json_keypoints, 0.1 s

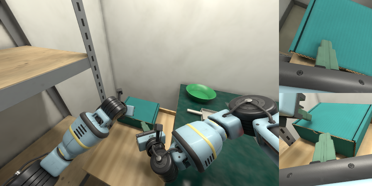R 525 -73 103, 95 15 -26, 16 -99 1, 0. L 639 -1 97, 63 -24 -74, -35 -94 0, 0. Base. Head -8 36. Camera 218 -12 525, 80 -11 -59, -14 -99 0
{"right": {"points": [410.9, -91.1, 134.4, 523.7, -63.2, 102.9, 526.9, -82.9, 103.0]}, "left": {"points": [563.0, 27.5, 185.0, 635.5, -10.2, 96.5, 642.5, 8.5, 96.5]}, "base": [0.0, 0.0, 0.000], "head": [-0.137, 0.630]}

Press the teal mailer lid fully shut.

{"right": {"points": [410.9, -91.2, 134.4, 523.4, -61.1, 102.8, 527.2, -85.1, 103.0]}, "left": {"points": [561.0, 27.8, 196.9, 633.5, -9.9, 108.5, 640.5, 8.8, 108.5]}, "base": [0.0, -0.1, 0.000]}
